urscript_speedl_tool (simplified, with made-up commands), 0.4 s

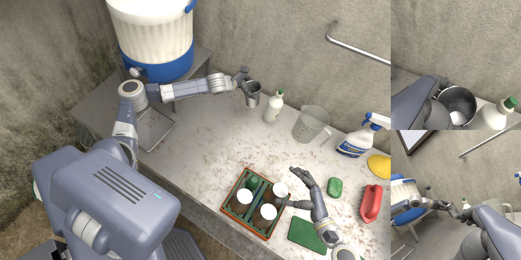R 299 771 265, -72 40 56, 47 -31 83, 96, tips 15 -9 124, 21 102 125, 4 103 126, -13 103 122, -28 102 104. L 255 832 707, 74 67 -11, -6 -11 -99, 64, tips 15 -9 124, 21 -88 125, 4 -89 125, -13 -84 122, -28 -84 109. Base. Camera 1009, 1 85 52, 100 -1 0

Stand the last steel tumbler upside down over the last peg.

right: speedl(in_tool([0.067, 0.001, -0.026, -0.76, 1.03, 0.60]), a=5)
right: rq_move(1)
right: set_thumb([0.000, 0.000, 0.000])
right: set_index([0.000, 0.000, 0.000])
right: set_middle([0.000, 0.000, 0.000])
right: set_ring([0.000, 0.000, 0.000])
right: set_little([0.000, 0.000, 0.000])
left: speedl(in_tool([0.079, 0.260, -0.068, -0.64, 0.64, 0.21]), a=5)
left: rq_move(125)
left: set_thumb([0.000, 0.000, 0.000])
left: set_index([0.000, 0.000, 0.000])
left: set_middle([0.000, 0.000, 0.000])
left: set_ring([0.000, 0.000, 0.000])
left: set_little([0.000, 0.000, 0.000])
set_base([0.000, 0.000, 0.000])
